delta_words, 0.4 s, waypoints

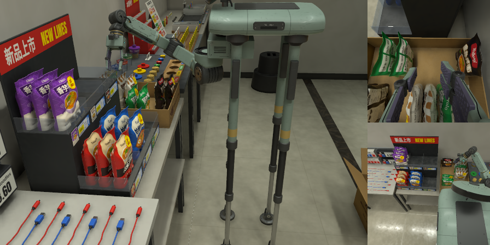R -354 527 1648, -7 85 -53, -99 -1 12, 46. Base. Camera 1568, -1 46 89, 100 3 0

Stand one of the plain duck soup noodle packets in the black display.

R left 96 down 44 away 108 tipnear 4 B500500500
